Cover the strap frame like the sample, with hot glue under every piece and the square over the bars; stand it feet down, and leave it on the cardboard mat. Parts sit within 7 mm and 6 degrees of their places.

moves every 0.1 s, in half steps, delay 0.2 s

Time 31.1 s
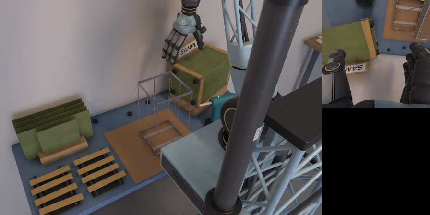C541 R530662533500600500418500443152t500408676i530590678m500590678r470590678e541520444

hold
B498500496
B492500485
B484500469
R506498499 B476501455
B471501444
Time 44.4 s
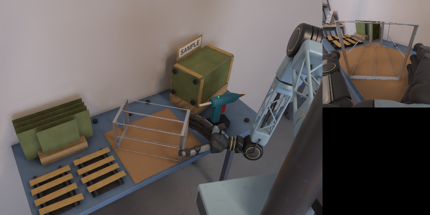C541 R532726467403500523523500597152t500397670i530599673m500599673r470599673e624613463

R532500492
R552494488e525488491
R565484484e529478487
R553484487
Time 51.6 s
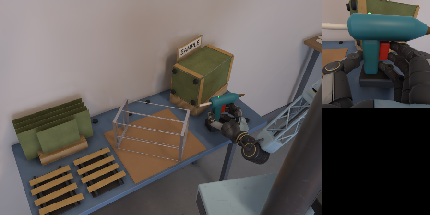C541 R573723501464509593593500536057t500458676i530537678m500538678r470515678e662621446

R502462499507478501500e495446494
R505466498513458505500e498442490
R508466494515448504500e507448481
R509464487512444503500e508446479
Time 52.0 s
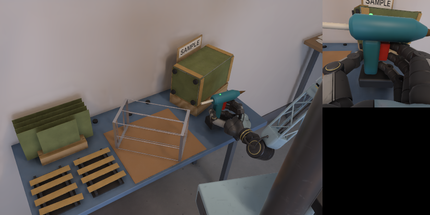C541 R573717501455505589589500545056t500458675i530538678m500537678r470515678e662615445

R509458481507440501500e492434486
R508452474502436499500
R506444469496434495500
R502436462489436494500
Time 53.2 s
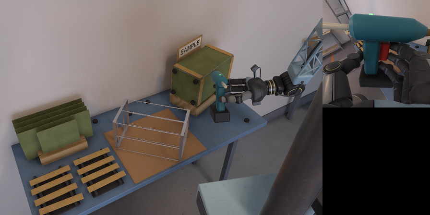C541 R563678478402520490498539592056t500459675i530538678m500537678r470515678e632561437

R377446490440490490500
R371456497444496492500
R368468500447502493500
R367476503449504494500
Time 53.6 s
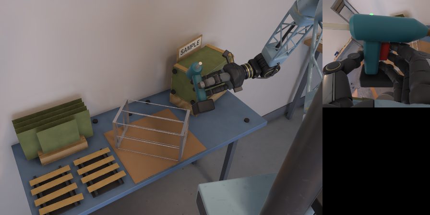C541 R538665474406520471496575566055t500459675i530538678m500537678r470516678e613552436

R366484505453508497500e435518521
R366494510455510498500t500507499i500494499m500495499r500491497e436524524
R366502510458514499500e444528526
R366506510461518500500e448532526
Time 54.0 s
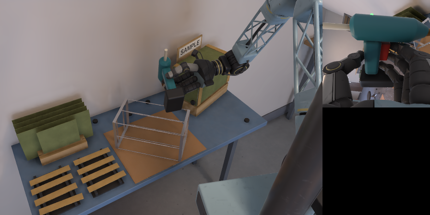C541 R509661475406512468500594534054t500460675i530538678m500538678r470516678e598554439

R373512511463520501500e452534524
R386518510468522501500e455534522
R407524509475526503500e464530518
R432526504479530503500
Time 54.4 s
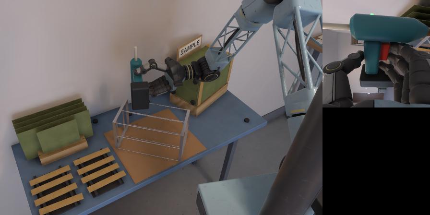C541 R480663477403503476502600505054t500460675i530538678m500538678r470516679e586561445

R461522502485526500500
R485510500
hold
hold
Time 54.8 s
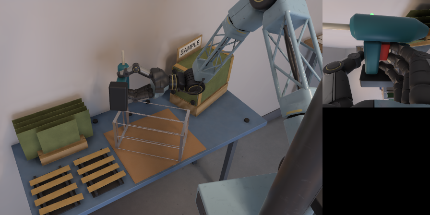C541 R467668478400500492501600491054t500460675i530538678m500538678r470516679e580566448

hold
hold
hold
R502496499
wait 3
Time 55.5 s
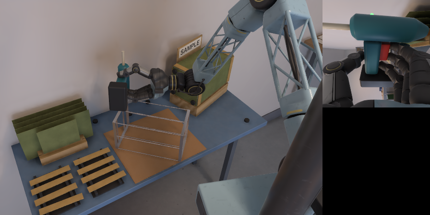C541 R467668478400500493501600491054t500460675i530538678m500538678r470516679e580566448

R501506502t500513497i500490498m500491498r500487495
R500514500t500523494i500486497m500486497r500483493
R494512481t500524494i500485497m500486497r500482493
R486502460t500525493i500485497m500486497r500479492
R481496449r500477491
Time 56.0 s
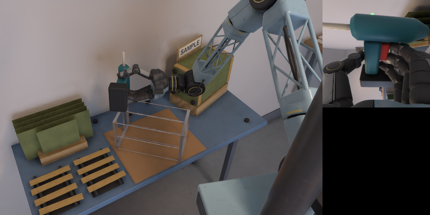C541 R467670479400500493501600491051t500462675i530536677m500535677r470517679e580568449

R480496450m500489497r500476490
R482498451i500489497
R484498455
R489496470
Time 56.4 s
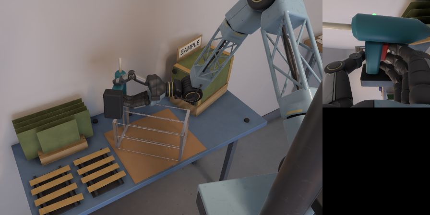C541 R463670469400500493501600491045t500464675i530533677m500532677r470518679e578567448

hold
hold
hold
R502496499t500517496i500492499m500493499r500482494
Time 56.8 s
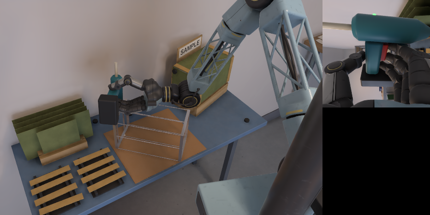C541 R461670463400500493501600491045t500464675i530533677m500532677r470518679e577566447

R506492499t500513497i500494499m500495499r500484495
R533486491498496501500t500510498i500496499m500497499r500486495e514484492
R565482484498492501500t500508498i500495499r500486495e529476487
R596482479500490500500t500507499m500495499r500487495e547472483
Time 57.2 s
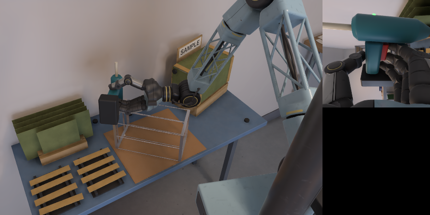C541 R461670463400500493501600491047t500463675i530534678m500533678r470518679e577565447

R615484477500490500500t500506499i500494499m500495499r500488496e558472483
R629488470500488500500t500506499r500488496e565474484
R638492466500488500500i500494499m500495499r500487495e568480485
R643498466499488503500t500506499i500495499e569486487
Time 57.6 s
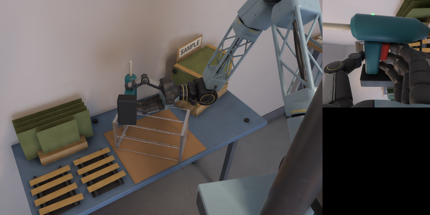C541 R483666458401501486502600491052t500461676i530536678m500536678r470517679e590558443

R641500467499488503500m500496499
R633506469498488501500r500488496
R623510471500488500500
R603512475500488500500r500489496
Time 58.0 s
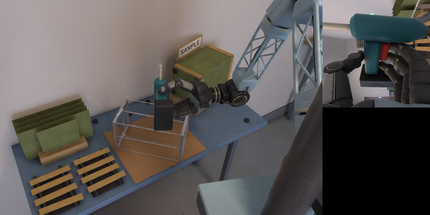C541 R510666452402500480502600491053t500460676i530537678m500536678r470516679e601555440

R579512482498488501500
R545508488
R516504497
hold
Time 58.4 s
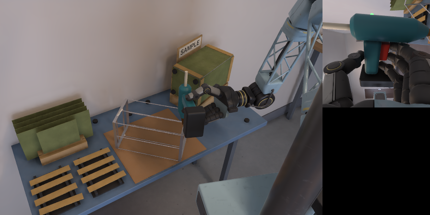C541 R534669446404500472503600491053t500460676i530537678m500537678r470516679e612557439

hold
hold
hold
R499500498t500513497i500491498m500492498r500485494
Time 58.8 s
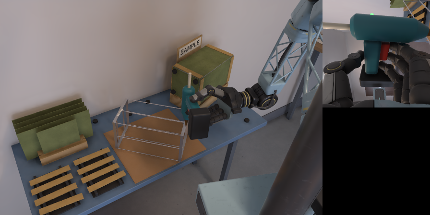C541 R534669446404500471503600491053t500460676i530537678m500537678r470516679e612557440

R501504502t500522494i500486497m500487497r500481492
R503502521t500526493i500484497m500485497r500479491
R506500541t500526493r500478491
R506498552r500477490e493510510
R506498552i500489498m500491498r500476490
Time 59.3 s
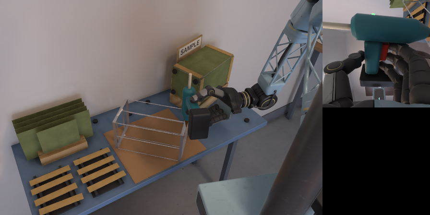C541 R534670448404500471503600491048t500462675i530534677m500533677r470516679e612558441

R504498553r500475489
R504498549
R502498530
hold
